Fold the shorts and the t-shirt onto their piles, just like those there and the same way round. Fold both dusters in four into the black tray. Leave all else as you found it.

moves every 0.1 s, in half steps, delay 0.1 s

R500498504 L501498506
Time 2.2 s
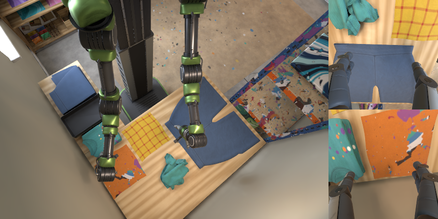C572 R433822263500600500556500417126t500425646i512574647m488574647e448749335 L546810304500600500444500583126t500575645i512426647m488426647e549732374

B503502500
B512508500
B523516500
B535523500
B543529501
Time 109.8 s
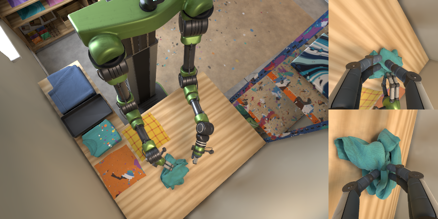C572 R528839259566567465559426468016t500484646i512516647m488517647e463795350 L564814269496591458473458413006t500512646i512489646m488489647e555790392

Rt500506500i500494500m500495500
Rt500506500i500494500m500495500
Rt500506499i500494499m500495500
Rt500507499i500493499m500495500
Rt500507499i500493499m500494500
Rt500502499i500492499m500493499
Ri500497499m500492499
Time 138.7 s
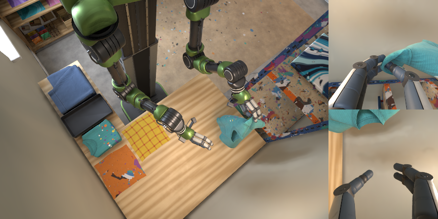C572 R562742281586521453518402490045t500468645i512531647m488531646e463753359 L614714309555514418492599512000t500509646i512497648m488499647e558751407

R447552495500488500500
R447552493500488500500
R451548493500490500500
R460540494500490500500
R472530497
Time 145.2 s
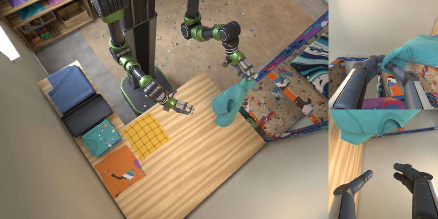C572 R546757328592521466520402493045t500468645i512531647m488531646e452754414 L614714360557514419491599512000t500509646i512497648m488499647e554751456

R509502520525500493500
R512504523535500491500
R516502526539500489500
R517504528543500489500
R515502528543500489500
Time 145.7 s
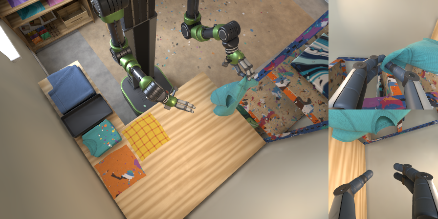C572 R549757331593522470515404475045t500468645i512531647m488531646e453754412 L614714360557514419491599512000t500509646i512497648m488499647e554751456

R513504529543500489500
R513502529543500487500
R515504528543500487500
R515502528543500487500
R515504528543500487500
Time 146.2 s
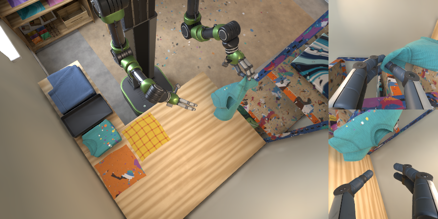C572 R552757337595523476507416447045t500468645i512531647m488531646e455754410 L614714360557514419491599511000t500509646i512497648m488499647e554751456

R515504528543500487500
R515504528543500487500
R516504530541500488500
R516504530541500488500
R516504530543500487500
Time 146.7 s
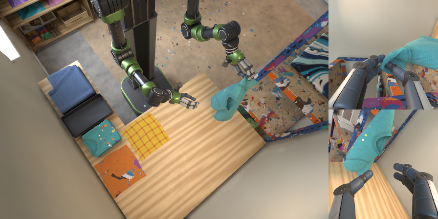C572 R556758343596521483500436423045t500468645i512531647m488531646e455754410 L614714360557514419491599512000t500509646i512497648m488499647e554751456

R515504528543500489500
R515504528543500487500
R515504528543500487500
R516504530543500487500
R516504530543500487500
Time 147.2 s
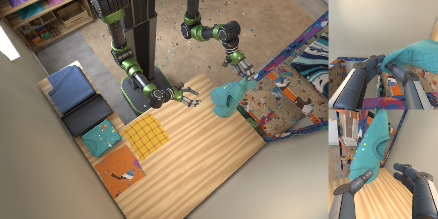C572 R559758349598517488495463407045t500468645i512531647m488531646e455754410 L614714360557514419491599512000t500509646i512497648m488499647e554751456

R516504530541500488500
R515506528541500488500
R511504524535500491500
R509504520527500492500
R503502512517500494500
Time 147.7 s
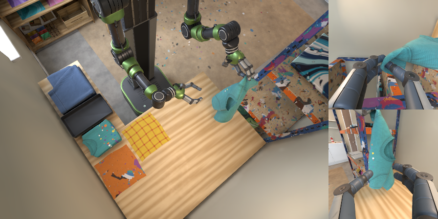C572 R563759354599512492493492401045t500468645i512531647m488531646e455754411 L614714360557514419491599511000t500509646i512497648m488499647e554751456

hold
R499500503
hold
hold
hold
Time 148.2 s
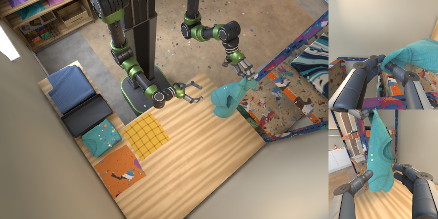C572 R563759356599510493493500400045t500468645i512531647m488531646e455754411 L614714360557514419491599511000t500509646i512497648m488499647e554751456

hold
R496502502
hold
hold
R498500501
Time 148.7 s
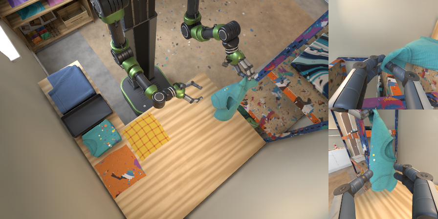C572 R563759356599510493493500400045t500468645i512531647m488531646e454754411 L614714360557514419491599511000t500509646i512497648m488499647e554751456

hold
hold
hold
hold
hold
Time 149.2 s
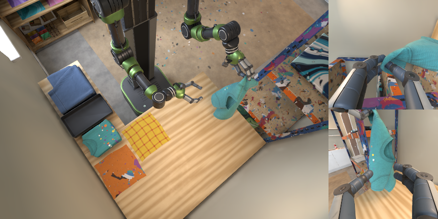C572 R563759355599510493493500400045t500468645i512531647m488531646e455754411 L614714360557514419491599512000t500509646i512497648m488499647e554751456

hold
hold
hold
hold
hold
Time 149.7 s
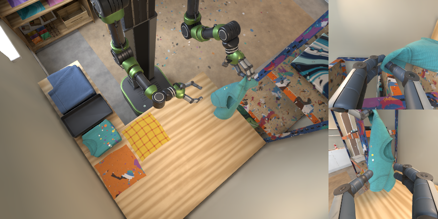C572 R563759355599510493493500400045t500468645i512531647m488531646e455754411 L614714360557514419491599511000t500509646i512497648m488499647e554751456

hold
hold
hold
hold
hold
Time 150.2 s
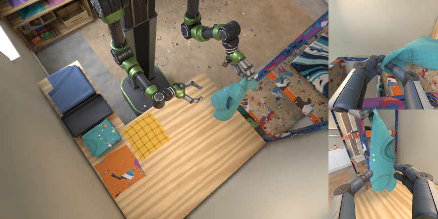C572 R563759355599510493493500400045t500468645i512531647m488531646e455754411 L614714360557514419491599511000t500509646i512497648m488499647e554751456

hold
hold
hold
hold
hold
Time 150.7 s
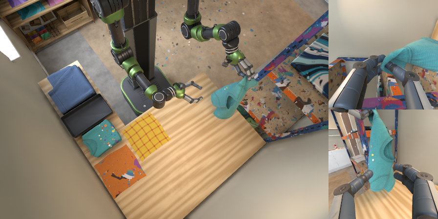C572 R563759355599510493493500400045t500468645i512531647m488531646e455754411 L614714360557514419491599512000t500509646i512497648m488499647e554751456

hold
hold
hold
hold
hold
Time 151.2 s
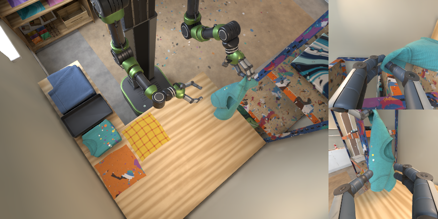C572 R563759355599510493493500400045t500468645i512531647m488531646e455754411 L614714360557514419491599511000t500509646i512497648m488499647e554751456

hold
hold
hold
hold
hold
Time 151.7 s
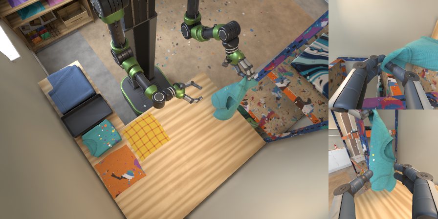C572 R563759355599510493493500400045t500468645i512531647m488531646e455754411 L614714360557514419491599511000t500509646i512497648m488499647e554751456

hold
hold
hold
hold
hold
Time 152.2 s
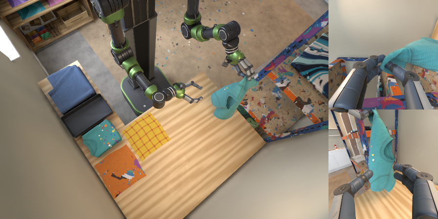C572 R563759355599510493493500400045t500468645i512531647m488531646e455754411 L614714360557514419491599511000t500509646i512497648m488499647e554751456

hold
hold
hold
hold
hold
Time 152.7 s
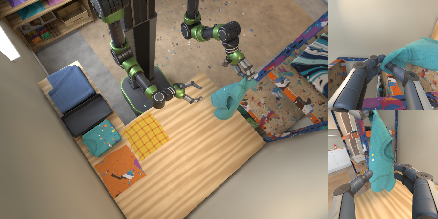C572 R563759355599510493493500400045t500468645i512531647m488531646e455754411 L614714360557514419491599511000t500509646i512497648m488499647e554751456

hold
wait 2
R495506498 L497500499500504500500
R489512496499498503500 L496500495497510499500
R483518490 L494502492497518499500
R478524486500498504500 L491502489495522498500
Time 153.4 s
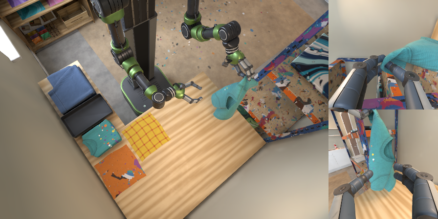C572 R563760355599510493493500400045t500468645i512531647m488531646e455754411 L613714359555514418492599511000t500509646i512497648m488499647e555751456

R477528484500498504500 L490502487497526497500
R477528482501496506500 L490500487495528498500
R477528484 L490500487496528500500
R479526483500496504500 L489500485496528500500
R483526486500496504500 L491502484495528498500
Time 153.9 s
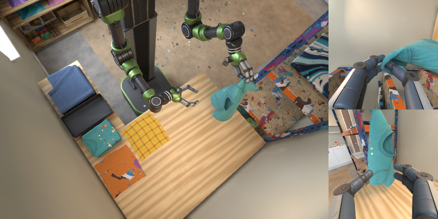C572 R558765352599514496496500400045t500468645i512531647m488531646e455754409 L611714356540511409495599510000t500509646i512497648m488499647e556751457

R485526485500496504500 L491502484497528497500
R487526486501498506500 L491502484495528498500
R489526490501498506500 L490500487495528498500
R493524490501498506500 L489500485495528498500
R496524491500496504500 L490500487497528497500
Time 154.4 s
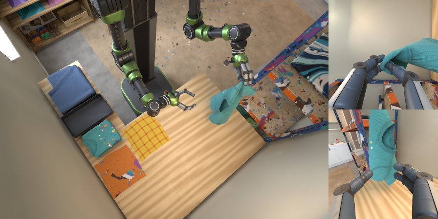C572 R555770348599517498498500400045t500468645i512531647m488531646e457754406 L609714352521508402498600507000t500509646i512497648m488499647e559751456

R499524492500496504500 L491502484497528499500
R499524494500496504500 L491502484496528500500
R502524495 L491500484496528500500
R504522494500498504500 L491500484496528500500
R506522493500496504500 L491500484496528500500
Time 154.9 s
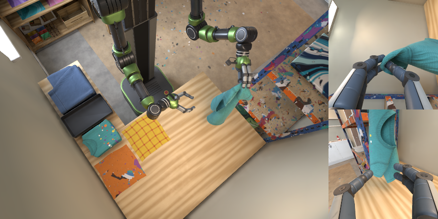C572 R555775346598520501501500400045t500468645i512531647m488531646e458753403 L607715348501505400499600505000t500509646i512497648m488499647e563750454

R506520493 L491502484496528502500
R507522492499496503500 L489502485498528501500
R507520492499496503500 L491500484498528501500
R509520491500496504500 L491500484496528502500
R511520491 L491500484496528502500
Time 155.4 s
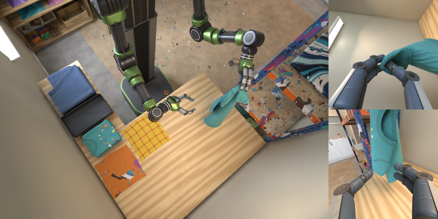C572 R557779344597523503503500400045t500468645i512531647m488531646e461753399 L605714345481502402500600503000t500509645i512497648m488499647e568747450

R513520490500498504500 L489502485496528502500
R513520490500498504500 L489500485496528500500
R516520491500496504500 L490500483496528500500
R516518491500496504500 L490500483497526499500
R515514493 L492500486498524501500
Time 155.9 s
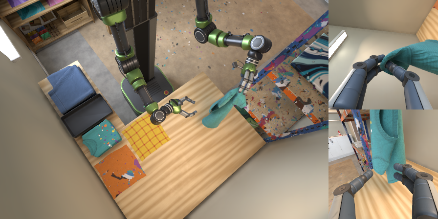C572 R560784342597525505505500400045t500468645i512531647m488531646e464752395 L603714341461499408499600500000t500508645i512497648m488499647e573744445

R511512495499498503500 L491502491498518501500
R506508499 L494500496
R503504501
hold
hold
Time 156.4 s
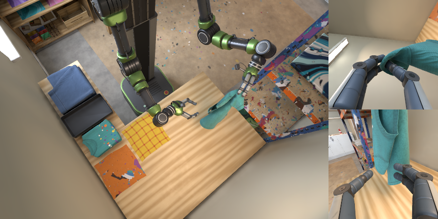C572 R562786341596527507507500400045t500468645i512531647m488531646e466751392 L601714339450498413499600499000t500508645i512497648m488499647e577741442

hold
hold
L500502500500502500500
hold
hold
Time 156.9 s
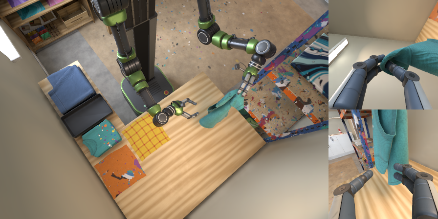C572 R562786341596527507507500400045t500468645i512531647m488531646e466751392 L601714339450498413499600499000t500508645i512497648m488499647e577741442

hold
hold
hold
hold
hold
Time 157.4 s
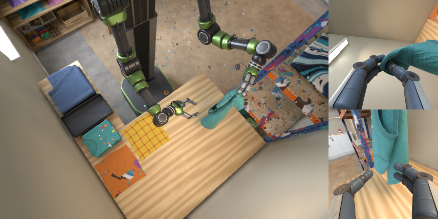C572 R562786341596527506507500400045t500468645i512531647m488531646e466751392 L601714339450498414499600499000t500508645i512497648m488499647e577741442

hold
hold
hold
hold
hold
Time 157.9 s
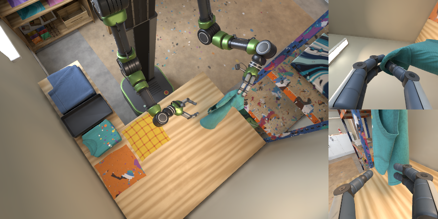C572 R562786341596527507507500400045t500468645i512531647m488531646e466751392 L601714339450498414499600499000t500508645i512497648m488499647e577741442

hold
hold
hold
hold
R507504501500498500500t500503500i500497500m500497500
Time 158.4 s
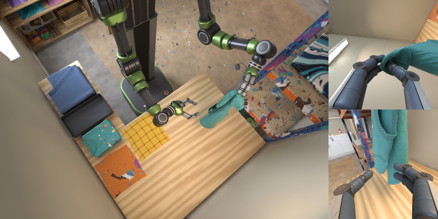C572 R562786341596527507507500400045t500468645i512531647m488531646e466751392 L601714339450498414499600499000t500508645i512497648m488499647e577741442

R518508501t500505499i500496499
R534512498500496500500t500502500i500497500
R545516497500494500500t500506499i500495499m500495499
R552520499500492500500t500499500i500500501m500500501
R555520500500492500500
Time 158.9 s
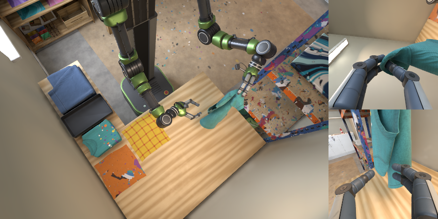C572 R568788341596527509509500400036t500473645i512527646m488527646e469749388 L601714339450498414499600499000t500508645i512497648m488499647e577741441

R555520500500492500500t500497501m500502501
R554520502500492500500
R553522505498490501500
R552522508498488501500
R544518506498490501500
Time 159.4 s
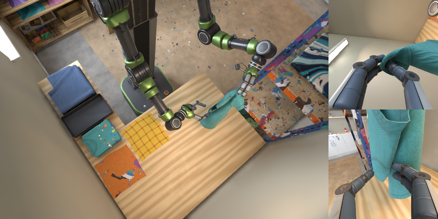C572 R580792341595527515516500401040t500471646i512528647m488528647e479743378 L601714339450498414499600499000t500508645i512497648m488499647e577741442

R534514507500492500500
R518508505
R507504506
hold
hold
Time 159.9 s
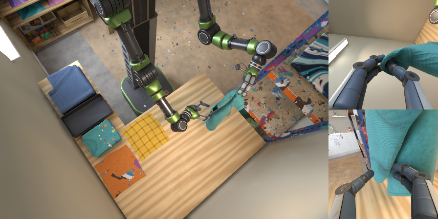C572 R586795342594527520520500402040t500471646i512528647m488528647e488737371 L602715339450498414499600499000t500508645i512497648m488499647e577741442

hold
hold
L498500501
hold
R498500501
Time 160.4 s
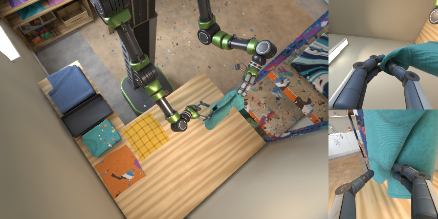C572 R586795342594527520520500402040t500471646i512528647m488528647e488737371 L601714339450498414499600499000t500508645i512497648m488499647e577741442

hold
hold
hold
hold
hold
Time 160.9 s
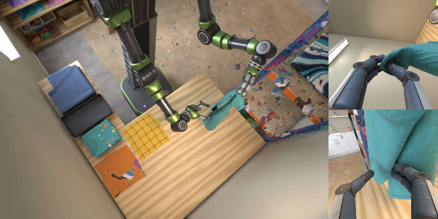C572 R586795342594527520520500402040t500471646i512528647m488528647e488736371 L601714339450498414499600499000t500508645i512497648m488499647e577741442

hold
hold
hold
Rt500501500i500498500m500498500
Rt500505500i500494500m500494500
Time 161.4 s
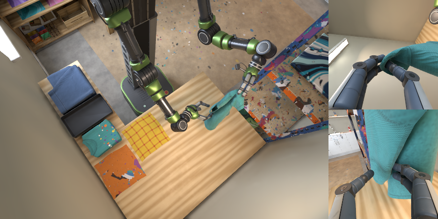C572 R586794342594527520520500402040t500471646i512528647m488528647e488736371 L601714339450498414499600499000t500508645i512497648m488499647e577741442

hold
Rt500505500i500494500m500494500
Rt500505500i500494500m500494500
Rt500505500i500494500m500494500
Rt500505500i500494500m500494500
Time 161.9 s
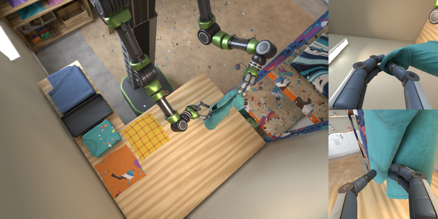C572 R586795342594527520520500402026t500477646i512520647m488520647e488736371 L601714339450498414499600499000t500508645i512497648m488499647e577741442

Rt500505500i500494500m500494500
Rt500505500i500494500m500494500
Rt500505500i500494500m500494500
Rt500505500i500494500m500494500
Rt500505500i500494500m500494500
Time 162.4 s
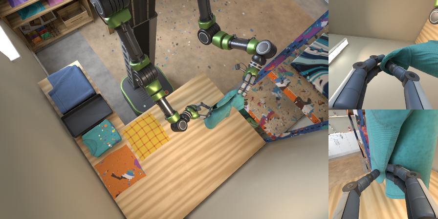C572 R586795342594527520520500402010t500484646i512512647m488512647e488736371 L601714339450498414499600499000t500508645i512497648m488499647e577741442

Rt500505500i500493500m500494500
Rt500506500i500493499m500493499
Rt500506500i500493499m500493499
Rt500506500i500494499m500493499
Rt500507497i500493497m500493497
